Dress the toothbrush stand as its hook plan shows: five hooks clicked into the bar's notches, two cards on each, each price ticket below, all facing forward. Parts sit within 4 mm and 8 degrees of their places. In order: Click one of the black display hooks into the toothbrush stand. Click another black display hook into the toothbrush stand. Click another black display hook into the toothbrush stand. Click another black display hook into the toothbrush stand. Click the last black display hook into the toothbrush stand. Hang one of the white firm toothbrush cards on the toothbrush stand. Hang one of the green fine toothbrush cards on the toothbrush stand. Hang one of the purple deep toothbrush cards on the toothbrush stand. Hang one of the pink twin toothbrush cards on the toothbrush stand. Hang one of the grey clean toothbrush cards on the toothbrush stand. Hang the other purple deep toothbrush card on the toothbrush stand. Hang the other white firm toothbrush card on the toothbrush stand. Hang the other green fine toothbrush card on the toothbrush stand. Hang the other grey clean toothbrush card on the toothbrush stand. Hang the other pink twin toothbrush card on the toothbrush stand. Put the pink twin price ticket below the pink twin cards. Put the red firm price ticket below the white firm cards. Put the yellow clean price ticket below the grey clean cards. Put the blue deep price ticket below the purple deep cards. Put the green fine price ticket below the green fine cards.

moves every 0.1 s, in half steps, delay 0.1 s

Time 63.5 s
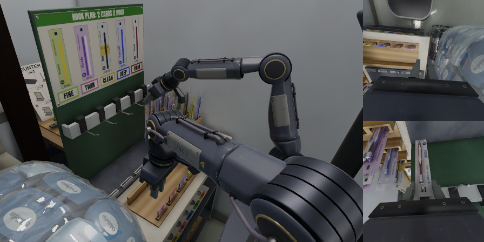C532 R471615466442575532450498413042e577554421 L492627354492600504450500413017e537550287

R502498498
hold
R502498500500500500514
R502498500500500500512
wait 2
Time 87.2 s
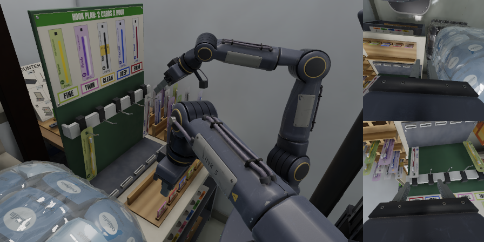C532 R490587445443575532450499413072e600548414 L499612344482598510450500414017e543558267

R580500584
R580500584
R580502584500502498500
R578508582
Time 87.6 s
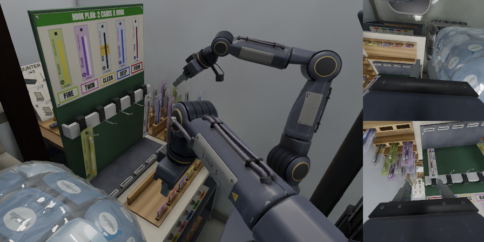C532 R506588463443576532450500413072e613550420 L499612344482598510450500414017e543558267

R578514584
R577524580
R573534578502500498500
R573548578
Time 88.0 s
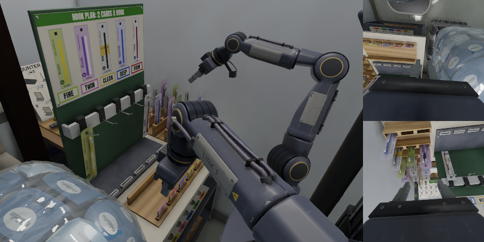C532 R521591480444576532450500413072e621552421 L499612344482598510450500414017e543558267

R567556573
R567564573
R560566568
R538572560500500498500
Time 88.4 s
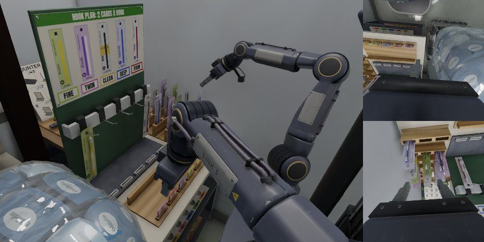C532 R536602497444576533450501413072e622552421 L499612344482598510450500413017e543558267

R517570552e415488506
R496556536
R486536521
R489520509
